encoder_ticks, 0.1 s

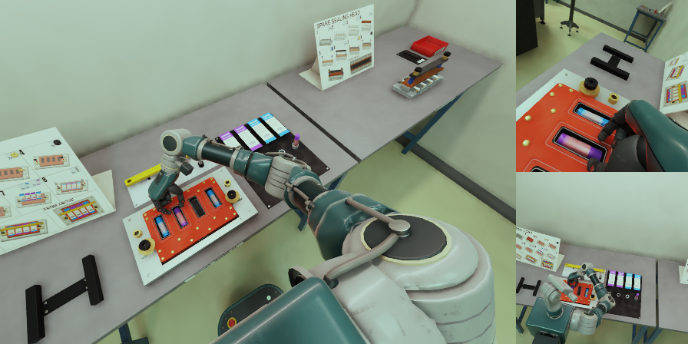R joints 46 14 -53 71 82 -84 -50, 482 62 932, -29 -3 -96, -10 100 0, 14, tips 15 26 124, 15 68 126, 6 43 73, -10 40 66, -22 39 59. Torso joints 831. Base. Head -30 56. Camera 116 -38 1540, 48 -28 -83, -50 -87 0
2576,2211,1440,2856,2984,1098,1480,14,15,26,124,15,68,126,6,43,73,-10,40,66,-22,39,59,831,0,0,2048,1708,2686

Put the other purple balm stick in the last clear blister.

2580,2215,1444,2869,2987,1090,1490,15,15,25,124,15,68,125,6,43,74,-10,41,65,-21,39,60,831,0,0,2048,1710,2685
